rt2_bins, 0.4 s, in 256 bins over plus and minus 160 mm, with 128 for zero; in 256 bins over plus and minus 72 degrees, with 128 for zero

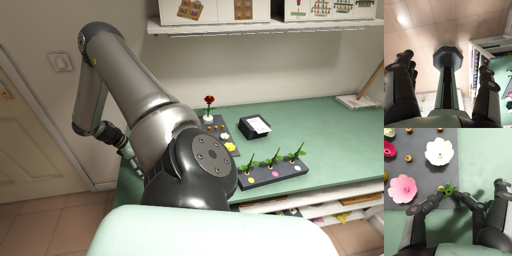R 285 -569 27, -55 -14 -82, -27 96 1, 17, tips 0 -18 145, 23 91 138, 0 17 147, -23 91 138. L 484 33 334, 0 0 -100, 0 -100 0, 126, tips 0 76 145, 23 -74 147, 0 -74 147, -23 -74 147. Base. Head -86 41. Camera 61 -87 643, 5 -76 -65, -100 -7 0

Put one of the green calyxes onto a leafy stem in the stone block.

0 127 128 134 128 128 128 255 128 128 128 128 128 128 128 128 128 128 128 128 128 128 128 128 128 128 0 128 128 128 128 128 128 128 128 128 128 128 128 128 128 128 128 128
